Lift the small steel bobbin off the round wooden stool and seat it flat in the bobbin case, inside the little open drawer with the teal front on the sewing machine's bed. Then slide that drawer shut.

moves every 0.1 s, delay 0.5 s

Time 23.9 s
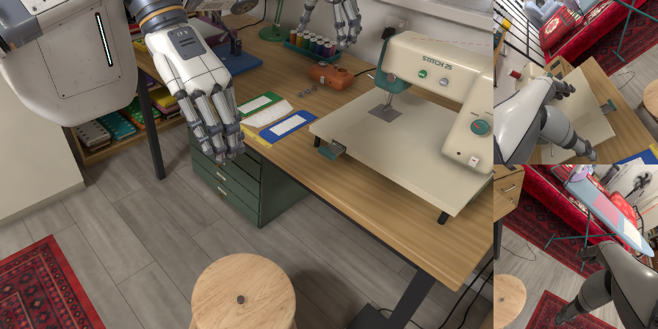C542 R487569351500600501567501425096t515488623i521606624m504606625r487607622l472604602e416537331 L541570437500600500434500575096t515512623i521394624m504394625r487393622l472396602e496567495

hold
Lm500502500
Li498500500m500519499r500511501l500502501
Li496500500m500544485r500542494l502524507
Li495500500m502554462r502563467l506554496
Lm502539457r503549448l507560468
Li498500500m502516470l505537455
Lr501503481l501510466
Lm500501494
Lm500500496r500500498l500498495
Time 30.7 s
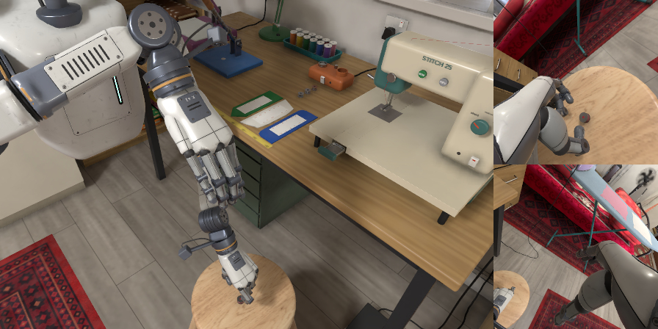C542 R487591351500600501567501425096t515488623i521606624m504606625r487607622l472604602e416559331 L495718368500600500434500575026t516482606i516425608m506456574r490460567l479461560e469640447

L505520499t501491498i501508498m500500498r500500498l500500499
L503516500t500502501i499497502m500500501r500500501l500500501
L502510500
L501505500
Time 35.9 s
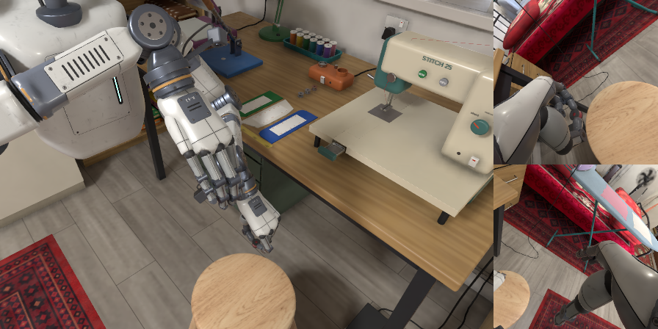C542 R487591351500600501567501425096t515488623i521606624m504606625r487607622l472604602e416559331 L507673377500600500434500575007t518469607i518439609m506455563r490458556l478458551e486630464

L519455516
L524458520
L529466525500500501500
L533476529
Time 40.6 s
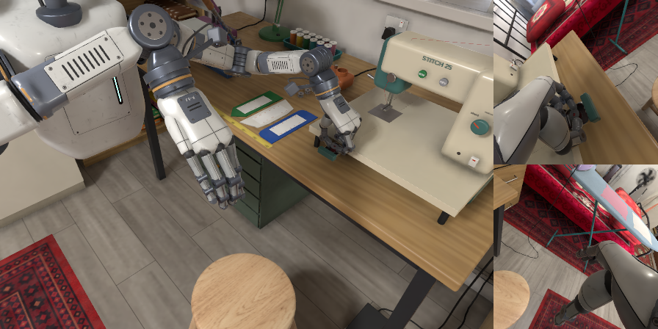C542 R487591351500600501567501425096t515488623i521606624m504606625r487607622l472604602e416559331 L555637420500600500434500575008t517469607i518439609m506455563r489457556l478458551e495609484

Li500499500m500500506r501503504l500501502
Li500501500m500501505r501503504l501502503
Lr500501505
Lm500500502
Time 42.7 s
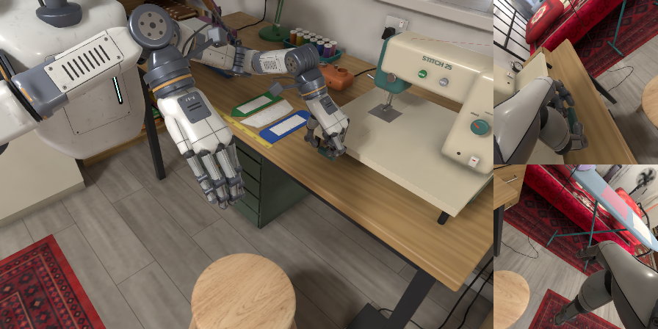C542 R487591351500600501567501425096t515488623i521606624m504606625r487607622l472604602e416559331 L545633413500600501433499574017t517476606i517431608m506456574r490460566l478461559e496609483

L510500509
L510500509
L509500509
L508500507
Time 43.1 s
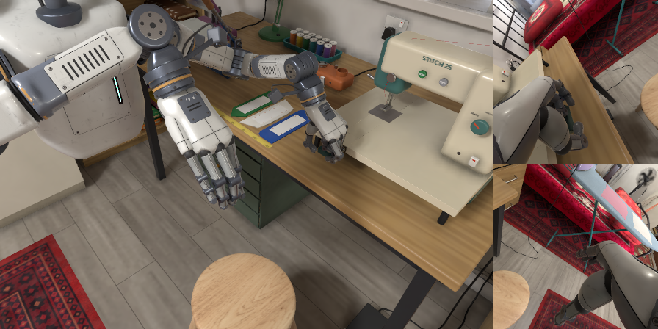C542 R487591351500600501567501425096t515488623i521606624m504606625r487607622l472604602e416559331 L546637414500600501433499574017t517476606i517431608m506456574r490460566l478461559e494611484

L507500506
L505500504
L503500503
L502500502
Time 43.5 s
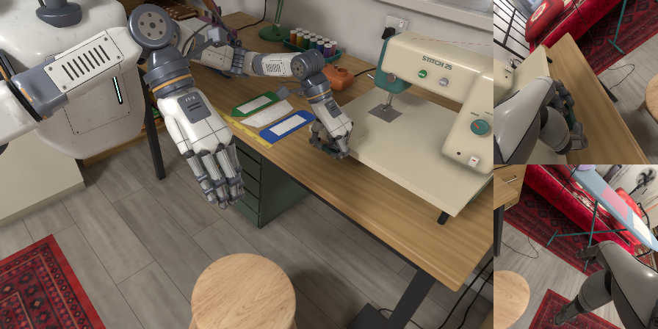C542 R487591351500600501567501425096t515488623i521606624m504606625r487607622l472604602e416559331 L551637418500600500433500574017t517476606i517431608m506456574r490460566l478461559e494610485

L502500502
hold
L501500501
L501500501
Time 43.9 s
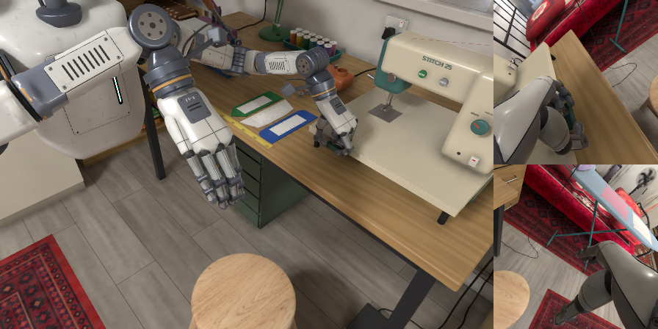C542 R487591351500600501567501425096t515488623i521606624m504606625r487607622l472604602e416559331 L553637420500600500433500574017t517476606i517431608m506456574r490460566l478461559e495609485

L501500501
L501500501
L501500501
L502500501
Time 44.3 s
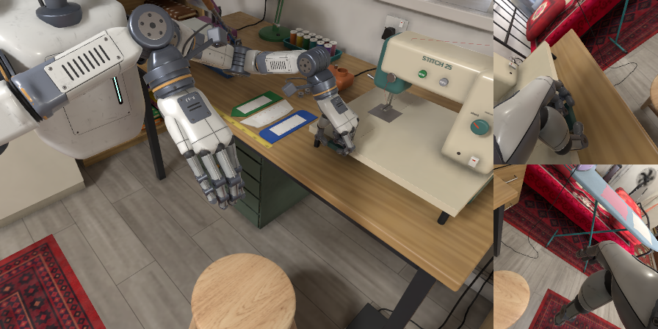C542 R487591351500600501567501425096t515488623i521606624m504606625r487607622l472604602e416559331 L554637421500600500433500574017t517476606i517431608m506456574r490460566l478461559e495609485

L502500501
hold
hold
L497498498t499507501i499491500
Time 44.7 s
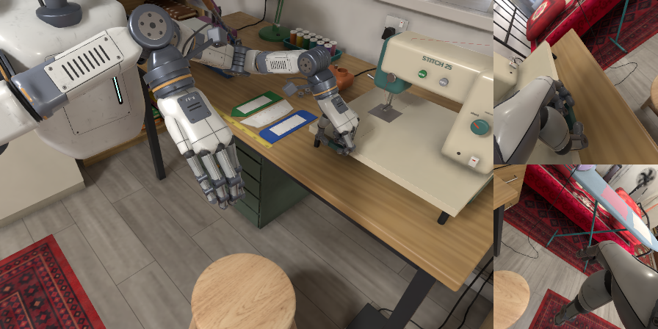C542 R487591351500600501567501425096t515488623i521606624m504606625r487607622l472604602e416559331 L554637421500600500433500574017t517476606i517431608m506456574r490460566l478461559e495609485

L493494494t498517510i498481512
L490486491t497517512
L489476490t498509508i499492508
L490464490i500500501
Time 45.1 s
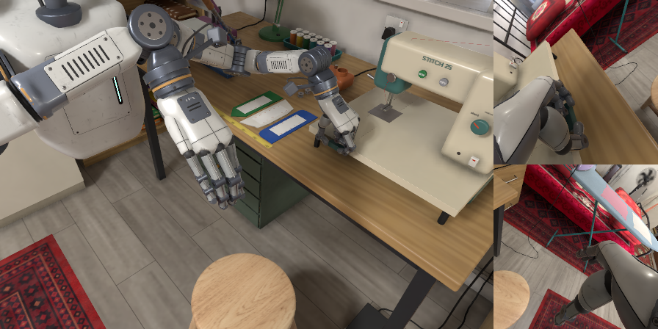C542 R487591351500600501567501425096t515488623i521606624m504606625r487607622l472604602e416559331 L554637421500600500433500574017t517476606i517431608m506456574r490460566l478461559e495609485

L492457492t500500501
L493455494t501500501
L494459495t501500500
L497468497
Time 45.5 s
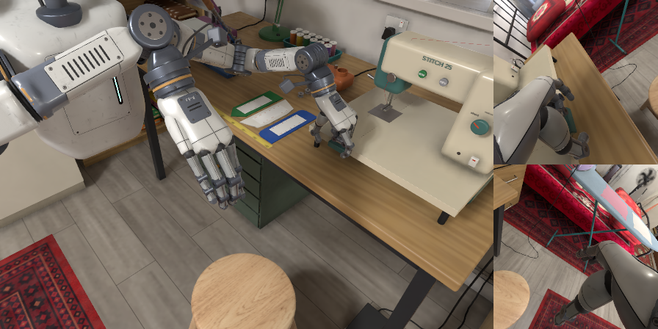C542 R487591351500600501567501425096t515488623i521606624m504606625r487607622l472604602e416559331 L551631418500600501433500574044t514493618i515412619m506456574r490460566l478461559e496607485

L498476498
L499488499
hold
L500500500
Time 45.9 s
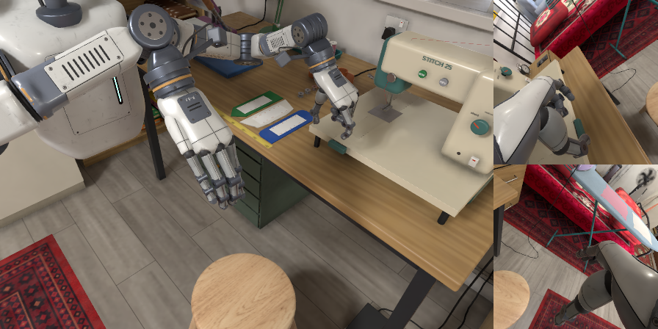C542 R487591351500600501567501425096t515488623i521606624m504606625r487607622l472604602e416559331 L548613415500600501433500574043t515493619i515414619m506456574r490460566l478461559e503597484

hold
hold
hold
hold
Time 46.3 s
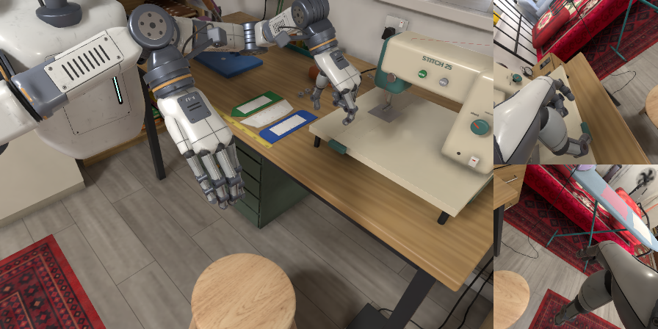C542 R487591351500600501567501425096t515488623i521606624m504606625r487607622l472604602e416559331 L547607415500600501433499575042t515492618i515414619m506456574r490460566l478461559e505592484

hold
hold
hold
hold
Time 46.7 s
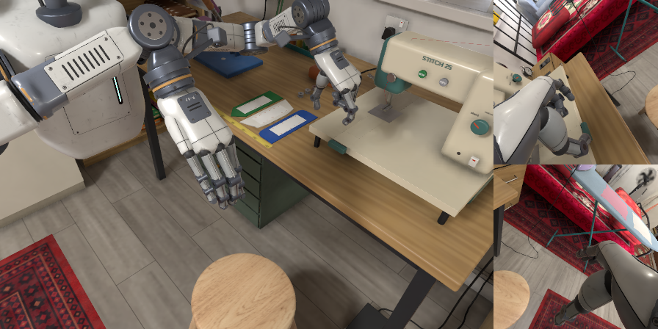C542 R487591351500600501567501425096t515488623i521606624m504606625r487607622l472604602e416559331 L547606414500600501433499575042t515492618i515414619m506456574r490460566l478461559e505592484

hold
hold
hold
hold
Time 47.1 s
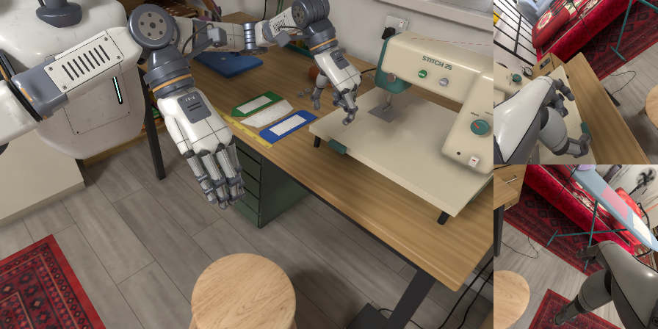C542 R487591351500600501567501425096t515488623i521606624m504606625r487607622l472604602e416559331 L547606414500600501433499575042t515492618i515414619m506456574r490460566l478461559e505592484

done
